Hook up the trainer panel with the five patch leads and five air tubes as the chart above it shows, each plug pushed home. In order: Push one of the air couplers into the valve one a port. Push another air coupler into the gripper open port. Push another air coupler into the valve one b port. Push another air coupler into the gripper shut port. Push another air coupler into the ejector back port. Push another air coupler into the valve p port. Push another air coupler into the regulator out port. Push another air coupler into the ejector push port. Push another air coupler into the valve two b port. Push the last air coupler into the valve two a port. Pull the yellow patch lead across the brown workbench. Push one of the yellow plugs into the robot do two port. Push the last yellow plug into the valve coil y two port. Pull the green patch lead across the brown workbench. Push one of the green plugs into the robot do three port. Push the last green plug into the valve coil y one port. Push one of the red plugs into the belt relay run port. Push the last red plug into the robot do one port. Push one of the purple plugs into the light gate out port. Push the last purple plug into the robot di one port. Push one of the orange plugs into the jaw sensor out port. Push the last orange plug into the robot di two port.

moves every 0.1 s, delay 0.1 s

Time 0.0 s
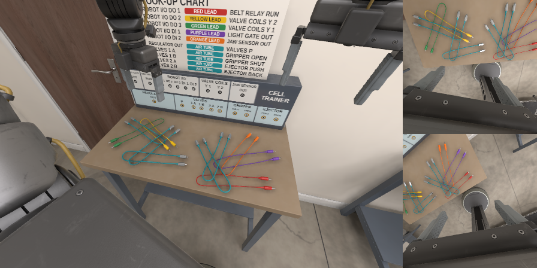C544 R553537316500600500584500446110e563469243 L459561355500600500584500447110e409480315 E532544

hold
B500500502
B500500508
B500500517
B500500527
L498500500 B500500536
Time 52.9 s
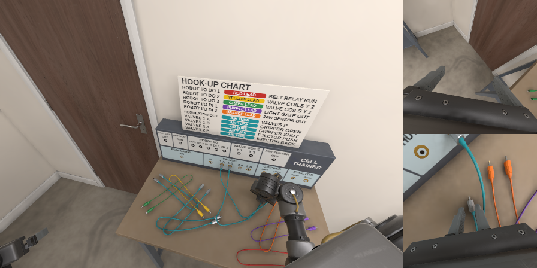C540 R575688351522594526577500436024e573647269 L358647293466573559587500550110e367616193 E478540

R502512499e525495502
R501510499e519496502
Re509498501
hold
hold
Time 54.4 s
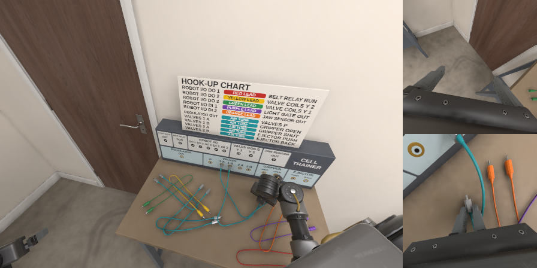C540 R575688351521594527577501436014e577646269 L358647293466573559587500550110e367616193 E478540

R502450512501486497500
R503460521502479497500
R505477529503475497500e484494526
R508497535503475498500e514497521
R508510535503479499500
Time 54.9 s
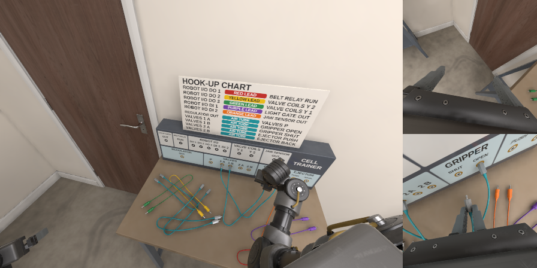C540 R577671360515593535592500461014e550646279 L358647293466573559587500550110e368616193 E478540

R506519528502487499500
R504521519
R502516509
hold
hold
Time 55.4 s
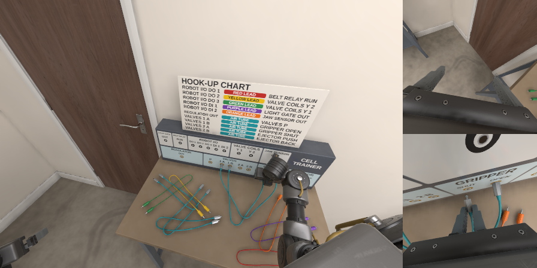C540 R579679370510592538597499476014e571645282 L358647293466573559587500550110e367616193 E478540

hold
hold
R501500500
R505500502
R508499505499500501500
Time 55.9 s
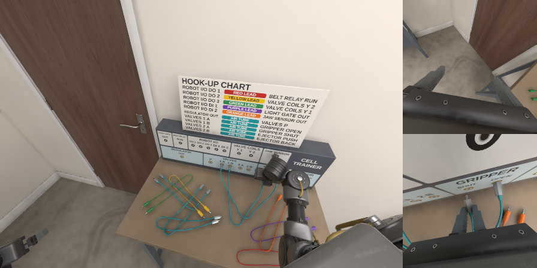C540 R579679370510592539597500475014e572645281 L358647293466573559587500550110e367616193 E478540

R507499508
R504500509
R503500509500500499500
R503500508
hold
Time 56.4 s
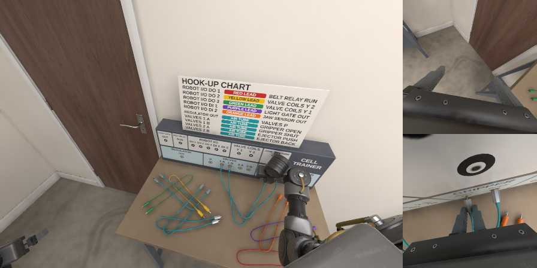C540 R581678374510592538597500475014e573644285 L358647293466573559587500550110e367616193 E478540

hold
hold
R501500502
R501500500
R501500499
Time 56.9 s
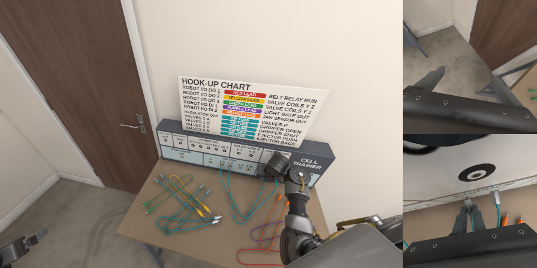C540 R582678374510592538597500476014e574643286 L358647293466573559587500550110e367616193 E478540

hold
hold
hold
R501500501
R501500502
R501500503
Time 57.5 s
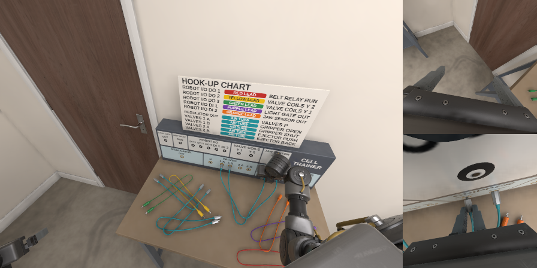C540 R582678374510592538597500476014e573643285 L358647293466573559587500550110e367616193 E478540

hold
hold
hold
R502500503
R502501503
R501501503
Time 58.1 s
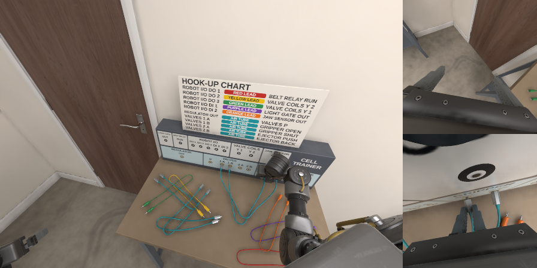C540 R582678374509592538597500476014e573643286 L358647293466573559587500550110e367616193 E478540

R500500503
R501499503
R502499503
R502500503
hold
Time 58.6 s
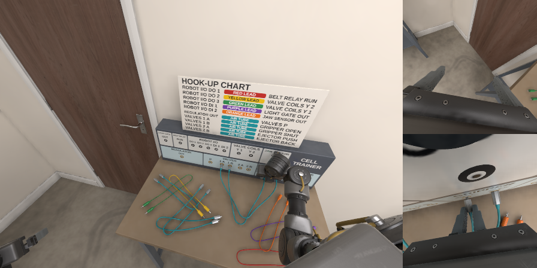C540 R582678374509592538597500476014e573643286 L358647293466573559587500550110e367616193 E478540

R503500503
R503500502
R503501503
R502502503
hold
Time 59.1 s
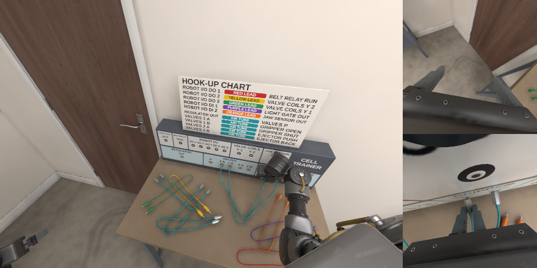C540 R582678374509592538597500476014e573643286 L358647293466573559587500550110e368616193 E478540

R501502503
hold
R500502503
hold
R499501503
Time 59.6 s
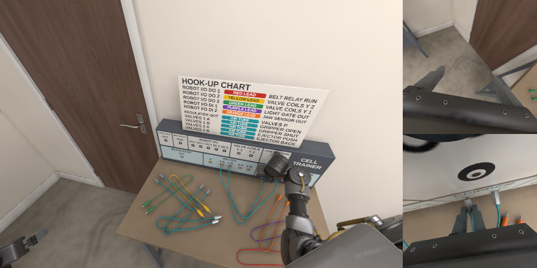C540 R582678375510592538597500476014e574643286 L358647293466573559587500550110e367616193 E478540

hold
R500500503
R499499503
hold
R500498503
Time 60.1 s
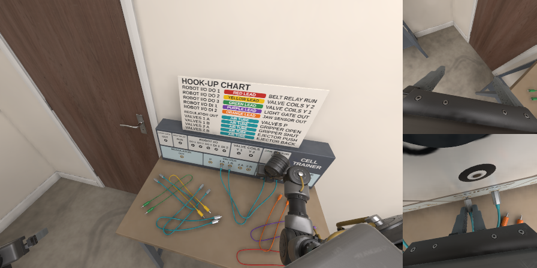C540 R581678374510592537597500475014e573643286 L358647293466573559587500550110e367616193 E478540

R501498503
hold
R501497503
R502497503
R503498503
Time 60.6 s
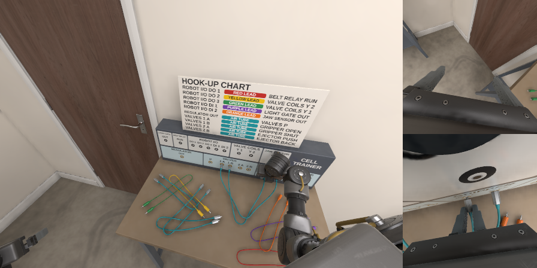C540 R582678374510592537597500476014e572643286 L358647293466573559587500550110e367616193 E478540

R504498503
R503498502
R504499502
R504500502
R505500502
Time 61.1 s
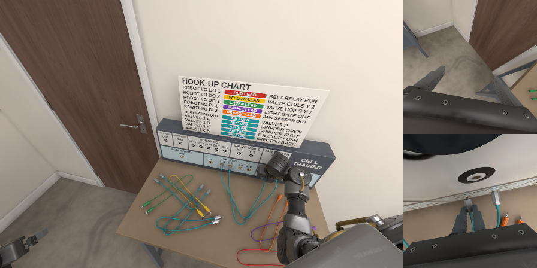C540 R582678374509592537597500476014e572643286 L358647293466573559587500550110e367616193 E478540

R504501502
R504502502
R504503502
R504503503
R503504503
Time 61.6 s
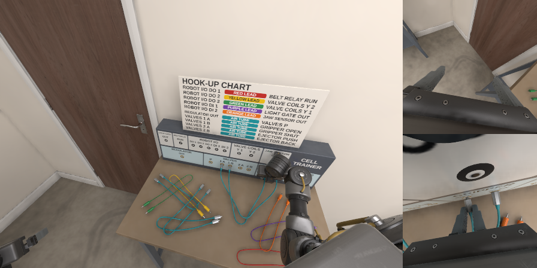C540 R582678375509592539597500477014e574643286 L358647293466573560587500550110e368616193 E478540

hold
R502504502
R501504503
R500504503
R500503503
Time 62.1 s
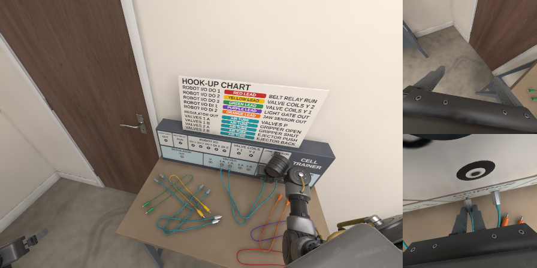C540 R582679375510592539597500476014e575643285 L358647293466573559587500550110e368616193 E478540

R499502503
R498501503
hold
R497500504 L500500501
R496498504
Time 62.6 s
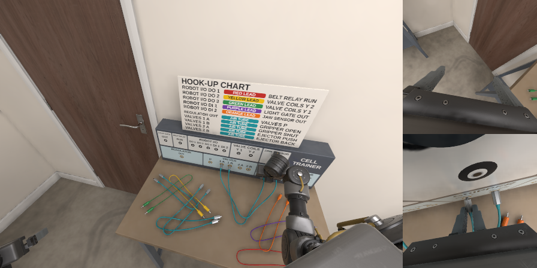C540 R581679375510592538597499475014e574643285 L358647293466573559587500550110e367616193 E478540

hold
R496497504
R497499504
R498499504501499499500
R499499503501499498500
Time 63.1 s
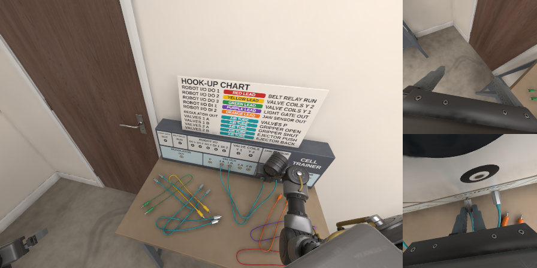C540 R581679375511592537597499474014e573643286 L358647293466573559587500550110e367616193 E478540

R499499503500499498500
R500499503501499498500
R500498504501499498500
R500497504
R500496503
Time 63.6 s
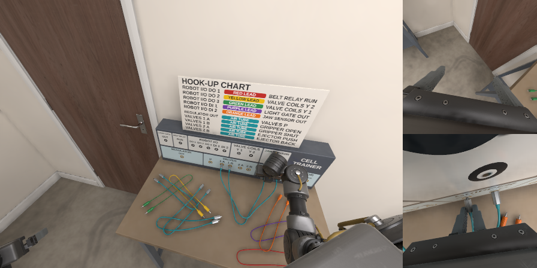C540 R582679374514592536597495475014e576643286 L358647293466573559587500550110e367616193 E478540

R500495503
R501493503
R502493503
R503492503502500500500
R504493502
